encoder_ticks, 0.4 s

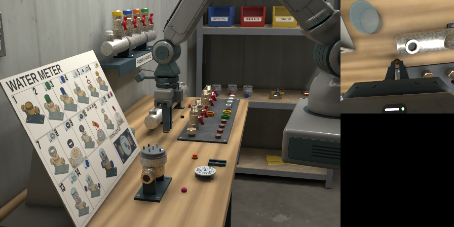R joints -26 37 -12 111 14 33 -4, 516 129 34, 0 0 -100, 14 -99 0, 11. Torso joints 509. Camera 54 1193 401, 38 -89 -27, -92 -39 -1
1756,2473,1907,3315,2206,2421,2004,11,509

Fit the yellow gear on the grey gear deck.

1586,2409,1833,3291,2220,2520,2304,9,509
